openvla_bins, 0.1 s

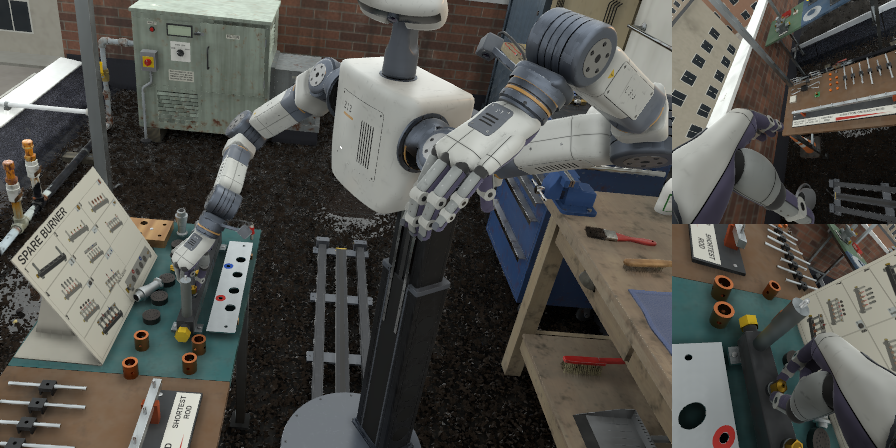R -348 154 1442, -11 85 51, -66 33 -68, 4, tips 15 34 124, 16 60 125, 7 45 63, -10 43 56, -22 42 51. L 137 -15 707, -10 85 52, 87 -18 47, 96, tips 15 12 123, 21 -106 124, 4 -106 125, -13 -107 122, -28 -104 102. Base. Camera 1832, 10 -85 -52

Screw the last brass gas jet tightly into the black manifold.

129 127 128 128 128 128 0 128 128 128 128 128 128 128 128 128 128 128 128 128 128 128 128 128 128 128 128 128 255 128 128 128 128 128 128 128 128 128 128 128 128 128 128 128 128 128 128
